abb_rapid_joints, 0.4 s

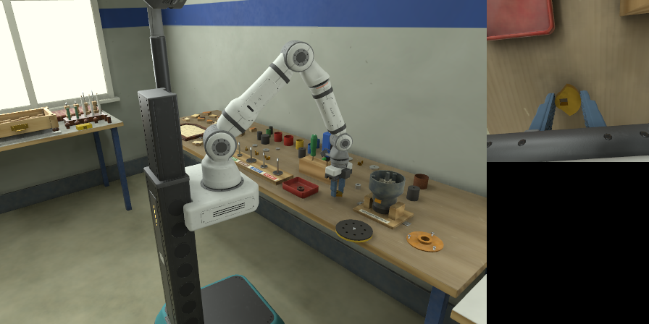R joints 20 39 117 0 24 -117, 500 -159 794, 0 0 -100, 99 13 0, 35. Torso joints 485. Base. Camera -443 -1105 1484, 44 81 -39, 87 -49 -4
MoveAbsJ [19.9,39.3,116.9,-0.1,23.5,-117.2], vmax, fine, tool0;
g_MoveTo 35.2;
Set_torso [485.2];
Set_base [0.0,0.0,0.0];

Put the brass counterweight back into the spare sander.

MoveAbsJ [19.9,36.6,117.2,-0.1,26.0,-117.2], vmax, fine, tool0;
g_MoveTo 0.1;
